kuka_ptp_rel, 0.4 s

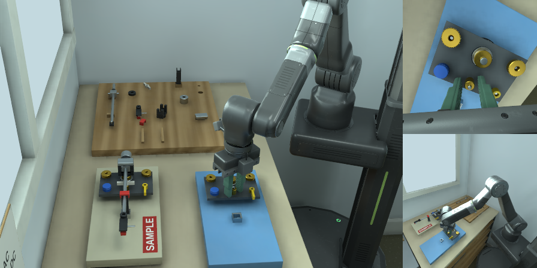R joints -73 47 73 0 59 114, 289 525 69, 0 0 -100, -65 -76 0, 26. Torso joints 462. Base. Camera 162 1512 888, 18 -81 -55, -97 -24 4

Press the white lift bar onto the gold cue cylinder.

PTP_REL {A1 0.31, A2 -3.99, A3 -1.93, A4 0.02, A5 5.91, A6 -0.34}
